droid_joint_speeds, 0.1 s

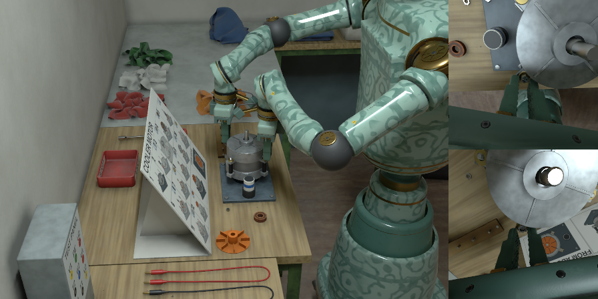R joints 82 9 -85 68 108 -105 -73, 541 -28 117, 0 1 -100, 26 97 0, 14. L joints 69 24 -74 105 107 -122 101, 431 74 117, 0 -1 -100, -27 -96 0, 14. Torso joints 329. Base. Camera 634 1358 946, -5 -84 -53, -100 7 -1

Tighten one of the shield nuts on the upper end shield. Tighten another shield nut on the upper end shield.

[0.00, 0.00, -0.02, 0.02, 0.00, 0.02, 0.15, 0.93, 0.00, 0.00, 0.01, 0.01, 0.01, -0.02, -0.13, 0.94, 0.000, 0.000, 0.000, 0.00]
